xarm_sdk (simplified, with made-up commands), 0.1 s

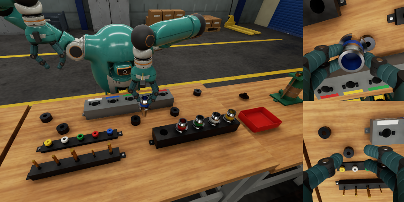R 332 -288 273, 0 0 -100, 0 100 0, 29, tips 0 -24 145, 12 22 146, -12 22 146. L 514 45 180, 0 2 -100, -30 -95 -2, 25, tips 0 21 145, 12 -22 146, -12 -22 146. Base. Camera 969 -61 549, -74 22 -63, 26 96 3
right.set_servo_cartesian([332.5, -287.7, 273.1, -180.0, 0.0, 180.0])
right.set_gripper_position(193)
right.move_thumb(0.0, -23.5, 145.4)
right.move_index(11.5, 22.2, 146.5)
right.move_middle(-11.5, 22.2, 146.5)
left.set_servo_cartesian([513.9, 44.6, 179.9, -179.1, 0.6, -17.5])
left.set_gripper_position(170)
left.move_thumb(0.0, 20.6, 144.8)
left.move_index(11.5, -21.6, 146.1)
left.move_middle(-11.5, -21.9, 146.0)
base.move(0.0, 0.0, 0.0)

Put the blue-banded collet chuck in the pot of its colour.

right.set_servo_cartesian([332.3, -287.7, 273.1, -180.0, 0.0, 180.0])
right.set_gripper_position(197)
right.move_index(11.5, 22.8, 146.4)
right.move_middle(-11.5, 22.8, 146.4)
left.set_servo_cartesian([487.7, 26.1, 185.4, -179.1, 0.5, -26.5])
left.set_gripper_position(70)
left.move_thumb(0.0, -5.8, 131.8)
left.move_index(11.5, 1.2, 137.1)
left.move_middle(-11.5, 0.6, 137.4)
base.move(-0.1, 0.1, 0.0)
